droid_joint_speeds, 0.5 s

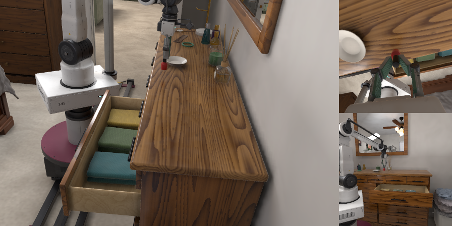R joints -33 2 105 0 90 163, 463 277 372, 0 -1 -100, 76 -65 1, 16. Torso joints 66. Camera 1530 -411 841, -71 49 -52, 52 85 8

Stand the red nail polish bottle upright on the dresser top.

[-0.01, 0.03, 0.11, 0.00, 0.00, 0.03, 1.00, 0.000]
